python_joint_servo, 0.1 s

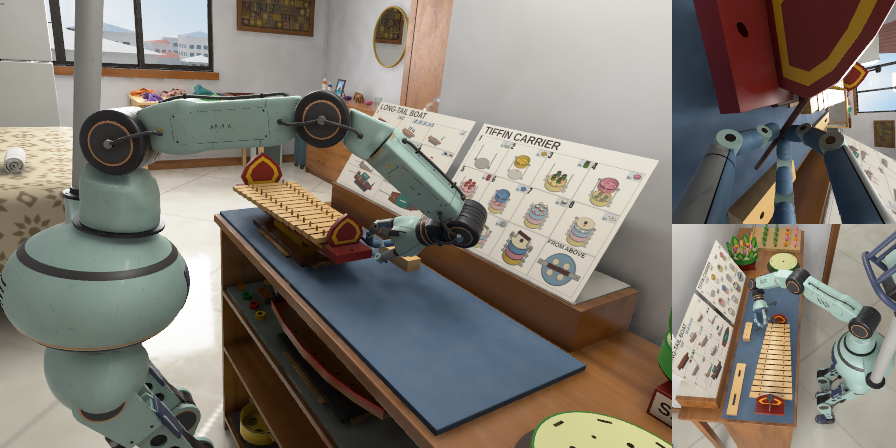R joints 30 68 54 40 104 -102, 483 -129 80, -27 84 -47, 61 53 60, 5, tips 0 -14 146, 7 5 145, -8 5 144. Torso joints 289. Base. Camera -130 -968 501, 49 80 -34, 87 -50 7
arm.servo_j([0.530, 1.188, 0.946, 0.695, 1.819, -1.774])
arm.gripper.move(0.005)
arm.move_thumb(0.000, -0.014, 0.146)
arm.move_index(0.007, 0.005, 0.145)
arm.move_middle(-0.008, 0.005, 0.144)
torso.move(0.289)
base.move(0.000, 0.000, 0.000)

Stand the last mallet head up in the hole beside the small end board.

arm.servo_j([0.530, 1.168, 0.957, 0.696, 1.827, -1.769])
arm.gripper.move(0.000)
arm.move_thumb(0.000, -0.006, 0.143)
arm.move_index(0.006, -0.001, 0.143)
arm.move_middle(-0.007, 0.000, 0.142)
